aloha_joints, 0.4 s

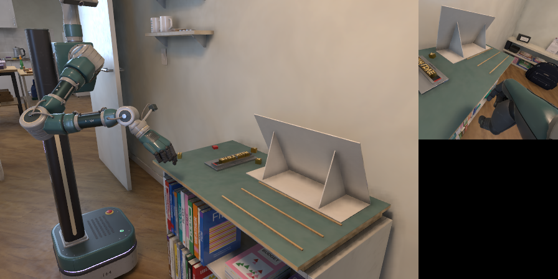R joints -50 22 60 118 40 -56 52, 202 -574 149, 37 10 -93, 28 -96 1, 22, tips 15 21 124, 15 73 125, 6 43 74, -10 40 66, -21 40 59. Torso joints 653. Base. Camera -248 -1474 569, 55 77 -32, 82 -58 -1
[-0.876, 0.384, 1.050, 2.055, 0.700, -0.973, 0.903, 0.23, 0.015, 0.021, 0.124, 0.015, 0.073, 0.125, 0.006, 0.043, 0.074, -0.010, 0.040, 0.066, -0.021, 0.040, 0.059, 0.653, 0.000, 0.000, 0.000]

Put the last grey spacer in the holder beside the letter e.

[-0.874, 0.384, 1.048, 2.062, 0.693, -0.979, 0.908, 0.23, 0.015, 0.021, 0.124, 0.015, 0.073, 0.125, 0.006, 0.044, 0.074, -0.010, 0.040, 0.065, -0.022, 0.040, 0.058, 0.653, 0.022, -0.001, 0.000]
